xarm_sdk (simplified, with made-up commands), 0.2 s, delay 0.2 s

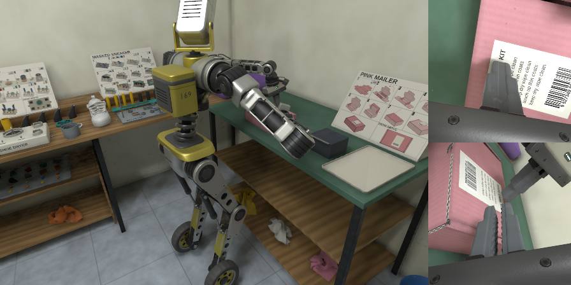R 414 -106 120, 62 76 -20, 37 -5 93, 7. L 508 -32 102, 17 -21 -96, -97 16 -21, 0. Base. Camera -533 -935 642, 49 72 -48, 81 -59 -6
right.set_servo_cartesian([414.2, -106.4, 120.1, 102.2, -18.2, 137.2])
right.set_gripper_position(52)
left.set_servo_cartesian([507.6, -32.0, 102.1, -167.8, -10.0, -101.4])
left.set_gripper_position(0)
base.move(0.0, 0.0, 0.0)

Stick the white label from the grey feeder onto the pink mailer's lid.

right.set_servo_cartesian([419.2, -142.7, 148.7, 102.2, -18.2, 137.3])
right.set_gripper_position(65)
left.set_servo_cartesian([475.8, -26.2, 83.8, -167.9, -10.1, -101.4])
base.move(-0.1, 0.1, 0.0)
